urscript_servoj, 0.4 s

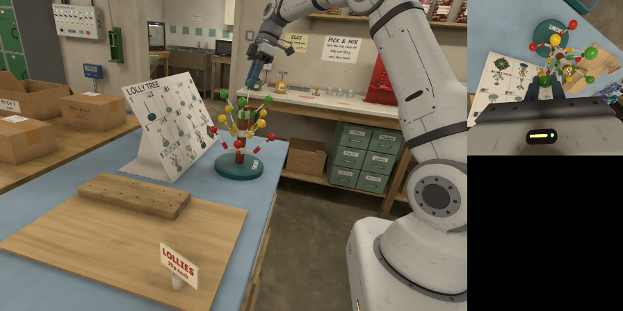R joints 49 35 67 21 85 -84, 516 -409 278, 21 31 -93, -54 83 16, 23. Torso joints 527. Base. Camera 322 466 421, 23 -88 -42, -95 -29 8
servoj([0.8627, 0.6072, 1.1697, 0.3715, 1.4778, -1.4644])
rq_move(201)
set_torso([0.527])
set_base([0.000, 0.000, 0.0000])

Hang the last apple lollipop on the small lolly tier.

servoj([0.8507, 0.5788, 1.2704, 0.3763, 1.4014, -1.4804])
rq_move(255)
set_base([0.000, 0.000, 0.0001])
